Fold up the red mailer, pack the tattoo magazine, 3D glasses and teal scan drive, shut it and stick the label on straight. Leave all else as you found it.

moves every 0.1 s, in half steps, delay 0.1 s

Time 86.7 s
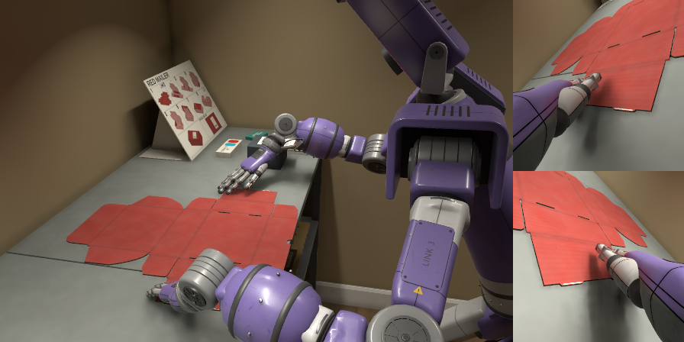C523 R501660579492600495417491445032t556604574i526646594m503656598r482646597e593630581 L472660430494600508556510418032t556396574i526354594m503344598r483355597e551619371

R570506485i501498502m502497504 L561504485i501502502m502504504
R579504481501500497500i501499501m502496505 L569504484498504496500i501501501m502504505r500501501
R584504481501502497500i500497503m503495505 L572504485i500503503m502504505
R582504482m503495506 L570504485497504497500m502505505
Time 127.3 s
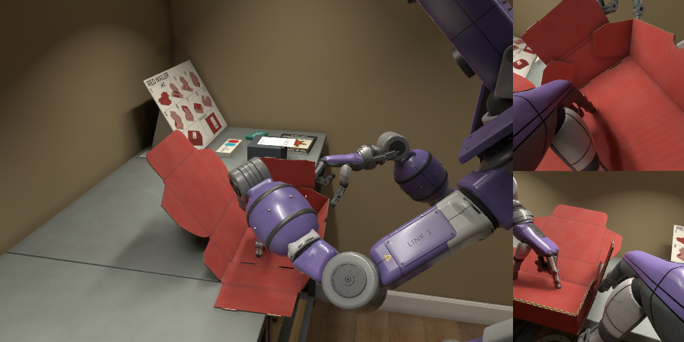C523 R541637530451582470414460532051t515500625i515591628m506543573r490540565e641656533 L504650497499600501489501401070t515511622i515397625m506456575r490459566e543628420

R476494480500532491500i501511495m500500501e464498492
R469490485501526493500i501509495m500500501e454494501
R464488494504516498500i501507495e457490517
R462484500508508503500e466486531
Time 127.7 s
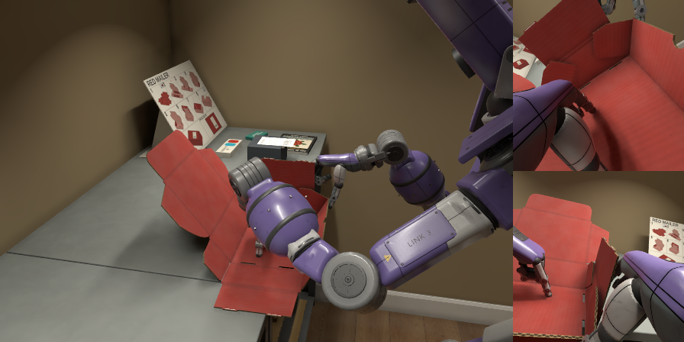C523 R536635527450584479420464547060t515497624i515600623m506543574r490540566e635656532 L504650497499600501489501401070t515511622i515397625m506456575r490459566e543628420

R470484501515502513500i501500499e490492522
R478484499519496522500t501502500i500495503
R490490493520488524500i500493504
R495492489519480522500i500493503
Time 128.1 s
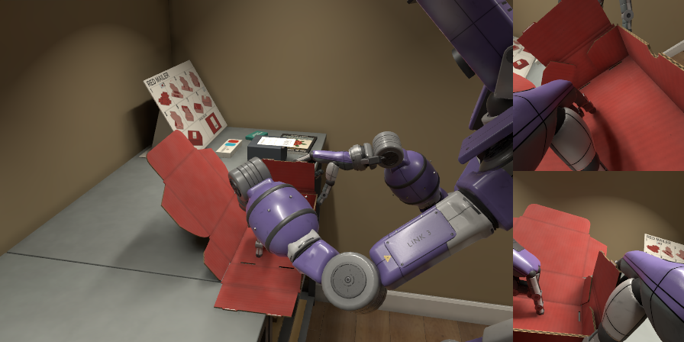C523 R530631528439578489425447540062t515495624i515600624m506543574r490540566e634655537 L504650497499600501489501401070t515511622i515398625m506456575r490459566e543628420

R495498489511470510500t501504501i500496502
R491502489504464500500i500497501
R489504490501464493500t501505501i501498501
R488504488501464488500t501505501
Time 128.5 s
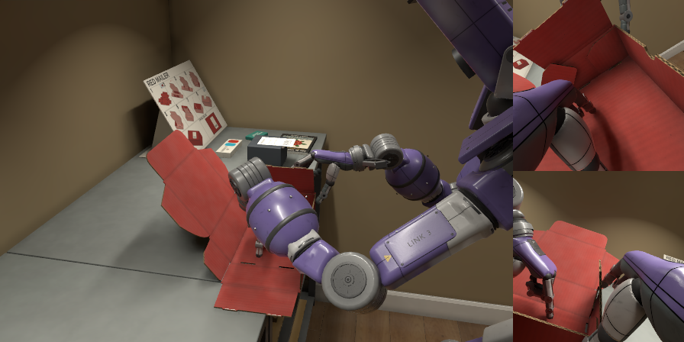C523 R530630525440577479420443519059t515495624i514595626m506543574r490540566e637650550 L505650497499600501489501401070t515512622i515398625m506456575r490459566e543628420

R486506489502466481500t501505501
R484508490503468477500t501505501i502500500
R483514488503470472500i503501500 Li502511502
R483520488505474472500t501506501
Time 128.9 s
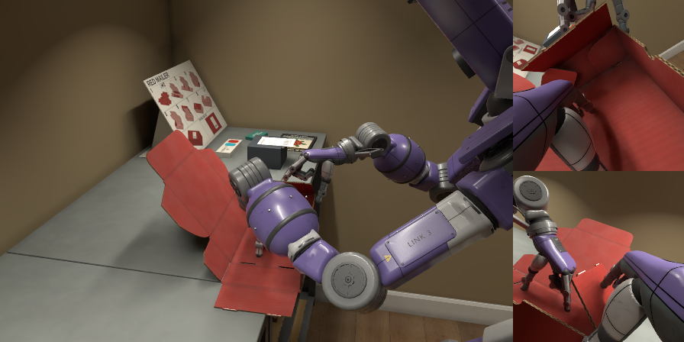C523 R528632523458585469410456499059t515496624i514595626m506543574r490540566e629640562 L505650497499600501489501401070t515512622i515398625m506456575r490459566e543628420

R483520488507482466500
R485520491508490465500i502501500 Li502511503
R489516494504494476500t500506501
Rt500507501
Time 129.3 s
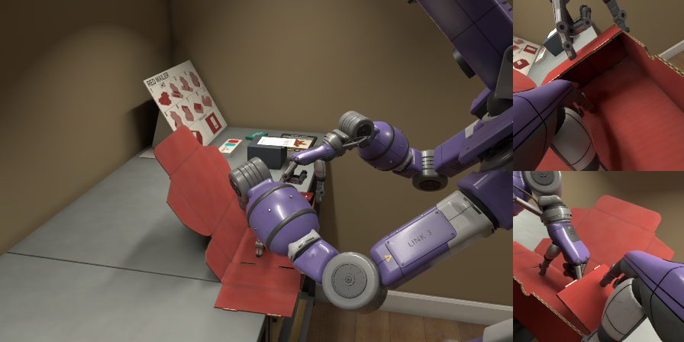C523 R527633522478593470404474489059t516496624i516597625m506543574r490540566e619634564 L505650497499600501489501401069t515511622i515398625m506456575r490459566e543628420

Rt499507501
Ri501499501
Rt498507501i500499501
hold
Ri500499500
Rt499506501i500498501
